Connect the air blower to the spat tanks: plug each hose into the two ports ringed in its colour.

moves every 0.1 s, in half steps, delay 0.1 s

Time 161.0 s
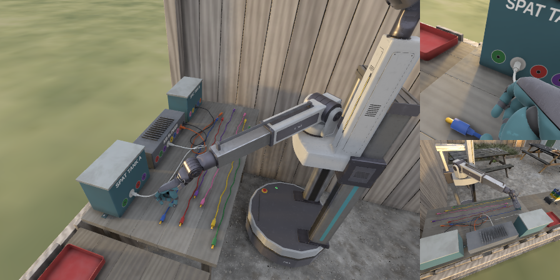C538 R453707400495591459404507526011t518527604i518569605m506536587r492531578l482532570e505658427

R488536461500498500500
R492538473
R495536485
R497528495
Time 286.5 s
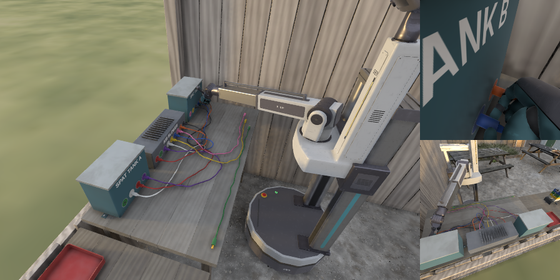C538 R483708634452588497525517595000t515536603i519560604m507533570r492529564l483531556e521658592

hold
R493500499t503515491i503485490r500500499
R497500499t501503499i501497499r500500499l501500500
R497498499t500499500i500501500r499500500l499500500
R497498499r499500500l499500500
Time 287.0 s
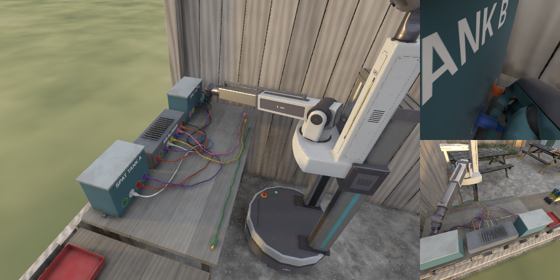C538 R483708634452588497525517595000t516536604i519562604m507533570r492529564l483531556e521658592

R499496498t500499499i500500499r500501500l500500501
R505490497t500499499r501500500l501500500
R517476494t500496501i499502500
R528464489501504497500t501493500i499506500m500501507r500500505l500500505
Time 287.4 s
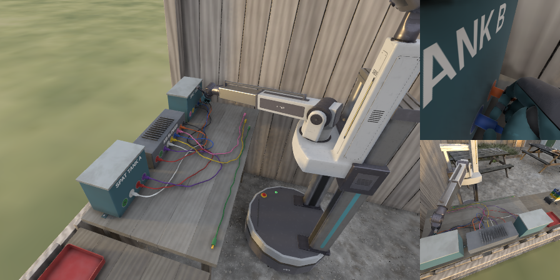C538 R484706634452588497524517596000t516534603i519563604m507533570r492529564l482531556e522657591

R547454482501518497500t501494500i499505501m499502509r499501507l500500509
R565452474501534497500m499502509l500499508
R583462465501548497500m499502508l500501505
R594476460503558496500t501499500m500501503r500501503l500502504
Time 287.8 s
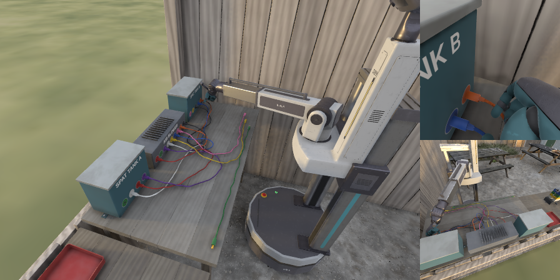C538 R496697630454589505540516590009t517527603i518568605m507534579r492530572l482530564e528649586

R599488457503562496500m500501503r500501503l500502504
R598494458500562496500m500501503r500501503
R594498460500562496500r499501503l500501502
R590502462499562494500m500501503l500500502
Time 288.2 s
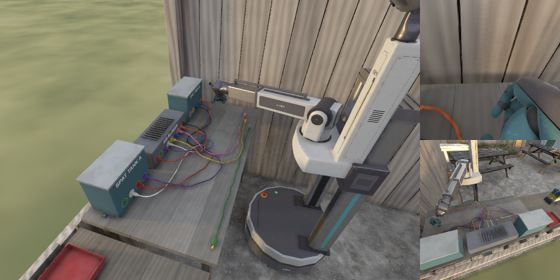C538 R516694622462589525575514565010t517527603i518568605m506536584r492531576l482532568e535646574

R590502462499562494500r500500502
R591502463499562494500m500501502
R593504463499564494500l501500501
R595508462497564495500
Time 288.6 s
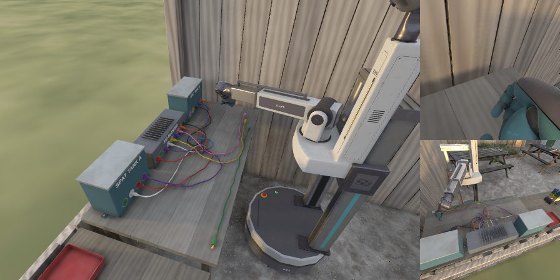C538 R536694614479590538596511527011t517527603i518568605m507536586r492532578l482532570e539646569

R598516460497562495500
R600526459497560495500
R588536467496554495500
R574546478496544495500
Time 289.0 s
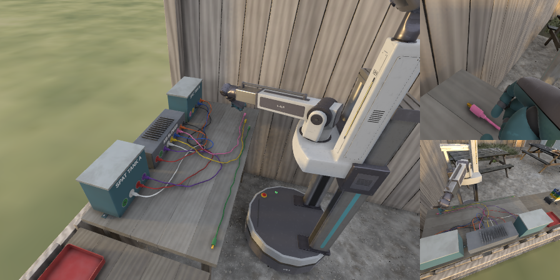C538 R557698606499590543598509485011t517527603i518568605m507537586r492532578l482532570e546648569

R549546492496526497500
R529540504
R513524505
hold
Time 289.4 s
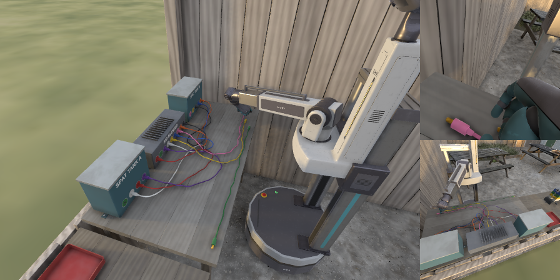C538 R567706604506591541595507469011t517527603i518568605m507537586r492532578l482532570e553656572

hold
hold
R502508514500502500500
R507516528
R507528534
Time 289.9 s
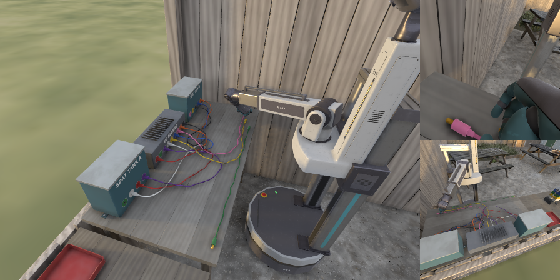C538 R567707605506591540595507469011t517527603i518568605m507537586r492532578l482532570e554657573

R509536533502502499500
R508540525
R502536514
R500526504
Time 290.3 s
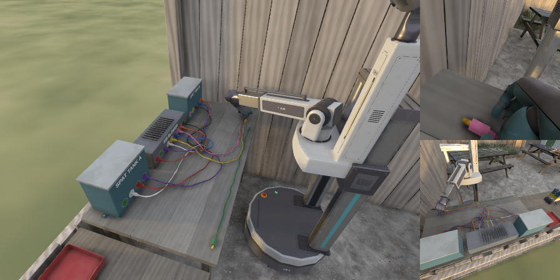C538 R569714612507591541594507467011t517527603i518568605m507537586r492532578l482532570e554663580

R499518503
R500510500
hold
hold
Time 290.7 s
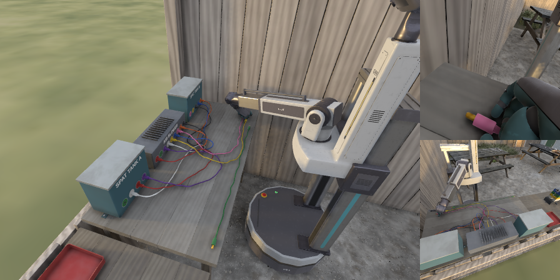C538 R570718613507591541594507467011t517527603i518568604m507537586r492532578l482532570e554667580

Ri499502502
Rt500501501i499500502
Rt500505501i500497501
Rt500505500i500496500
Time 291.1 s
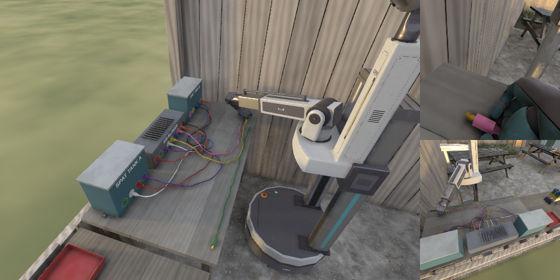C538 R570718613507591541594507468010t517527603i518567604m507537586r492532578l482532570e554667580

Rt500504500i500496500
Rt500503500i500496500
Rt500502500i500496500
Ri500496500
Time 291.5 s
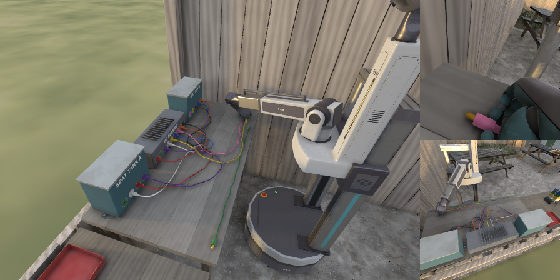C538 R570718613507591541594507468003t517532604i518562604m507537586r492532578l482532570e554667580

Rt501503497i501496498m500499500r500500499
Rt502514492i503488492m500498497r500499496l501500498
Rt503523486i505480485m500498496l501499496
R498498501t502518489i502483487m500498496r500499496l502499496
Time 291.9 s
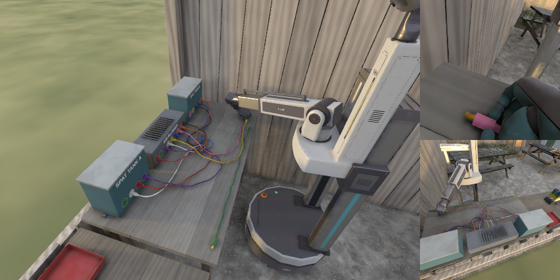C538 R570719613507591541594507468000t518534603i521559603m507536586r492531577l482532569e554667580

R497486499t502514491i499488493m500498496r500499496l502499496
R496472500t502510494i501493497m500498496r500499496l501500496
R490452498500494500500i501492496m500499496r500499496l501499496
R483434497500486500500m500499496r500499496l501499496
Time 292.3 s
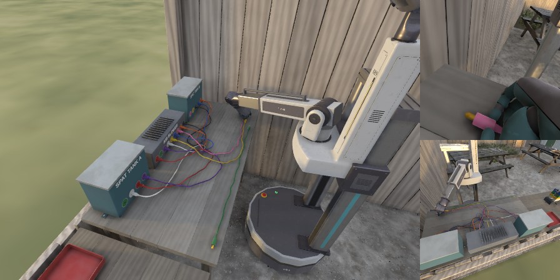C538 R569716613507591541594507467000t518535604i520559604m507533580r492530573l483531564e554665580

R470416492498474501500i502489493m500499496r500499496l501500496
R457406489498464501500t501511493i503487491m500499496r500499496
R442404485501458502500t501513491i503484489m500499496r500499496
R428408483501452502500t501516489i502482487m500500497r500500496l500501499
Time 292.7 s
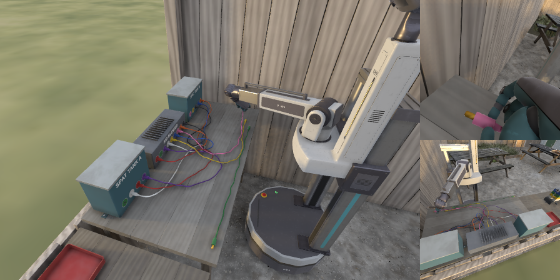C538 R564699611499591541598508484000t519535604i521560604m507532575r492529568l484530559e553650575

R413426479499448503500t502518487i505481485m500500497
R400444476499446503500t502521485i505479483r500500497
R390470474500446504500t502522484i505478482m500501498r500500497
R385490473500446504500
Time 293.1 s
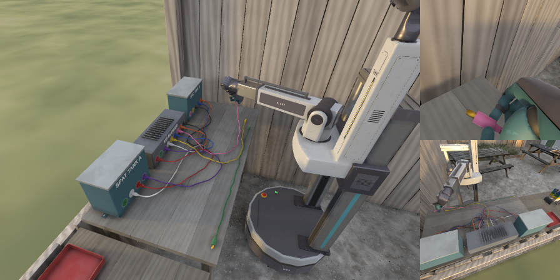C538 R546683607484592537598510520000t519535604i519559603m507532571r492529565l484531557e546636564

R381498472497444504500i505479482
R381500472497442504500
R383504473497444504500
R385510473497444504500
